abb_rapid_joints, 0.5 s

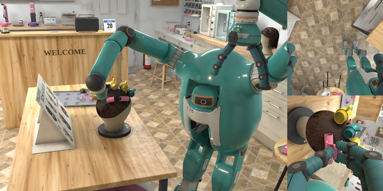R joints 126 43 -138 73 -54 115 -29, 424 -341 264, -64 -58 -50, -21 -50 84, 1, tips 0 -9 145, 12 9 147, -12 8 147. L joints 141 70 -98 66 -59 115 -63, 468 315 496, 0 0 -100, 0 -100 0, 126, tips 0 75 145, 12 -74 147, -12 -74 147. Torso joints 468. Base. Camera 1248 671 722, -69 -64 -34, -68 73 2
T_ROB_R: MoveAbsJ [126.3,42.7,-137.7,72.8,-54.3,115.4,-28.9], vmax, fine, tool0;
T_ROB_R: g_MoveTo 0.6;
T_ROB_R: Set_thumb [0.0,-9.2,145.2];
T_ROB_R: Set_index [11.5,8.9,146.8];
T_ROB_R: Set_middle [-11.5,8.2,146.6];
T_ROB_L: MoveAbsJ [141.5,70.2,-98.1,66.4,-59.5,114.9,-62.7], vmax, fine, tool0;
T_ROB_L: g_MoveTo 126.1;
T_ROB_L: Set_thumb [0.0,75.1,145.5];
T_ROB_L: Set_index [11.5,-74.1,146.5];
T_ROB_L: Set_middle [-11.5,-74.1,146.5];
Set_torso [467.9];
Set_base [0.0,0.0,0.0];

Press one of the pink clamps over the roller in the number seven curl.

T_ROB_R: MoveAbsJ [124.8,42.7,-137.6,75.9,-52.7,114.7,-24.0], vmax, fine, tool0;
T_ROB_R: g_MoveTo 0.2;
T_ROB_R: Set_thumb [0.0,1.1,140.6];
T_ROB_R: Set_index [11.5,0.3,143.2];
T_ROB_R: Set_middle [-11.5,0.6,143.6];
T_ROB_L: MoveAbsJ [141.6,70.3,-98.0,66.5,-59.5,114.9,-62.7], vmax, fine, tool0;
